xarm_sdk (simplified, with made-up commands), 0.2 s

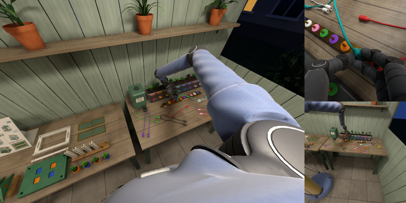R 754 -606 898, -35 -48 -80, -48 83 -29, 1, tips 0 -12 174, 15 21 178, -15 1 172. Base. Camera 128 -38 1735, 61 -26 -75, -40 -92 0
arm.set_servo_cartesian([753.9, -606.2, 898.3, -160.2, -31.4, -160.3])
arm.set_gripper_position(6)
arm.move_thumb(0.0, -12.5, 173.8)
arm.move_index(15.2, 20.6, 178.0)
arm.move_middle(-15.2, 1.5, 172.3)
base.move(0.0, 0.0, 0.0)

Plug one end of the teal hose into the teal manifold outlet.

arm.set_servo_cartesian([753.5, -606.0, 895.4, -158.0, -31.4, -162.0])
arm.set_gripper_position(169)
arm.move_thumb(0.0, -25.5, 176.8)
arm.move_index(15.2, 24.2, 177.5)
arm.move_middle(-15.2, 31.5, 179.3)
